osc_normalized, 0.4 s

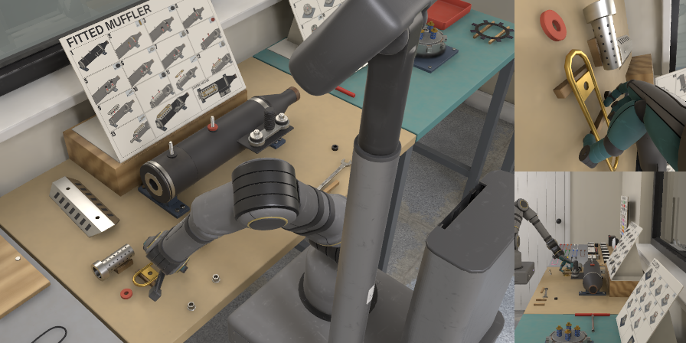R 393 135 826, 0 -48 -88, 100 0 0, 33, tips 13 8 92, 13 71 93, 6 37 59. Base. Camera -328 648 1828, 51 -55 -66, -74 -68 0

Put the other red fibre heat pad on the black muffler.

[0.002, 0.012, 0.113, 0.014, 0.004, -0.014, 0.22, 0.000, 0.016, -0.004, 0.000, -0.013, -0.003, -0.003, -0.002, 0.007, 0.000, 0.000, 0.000]
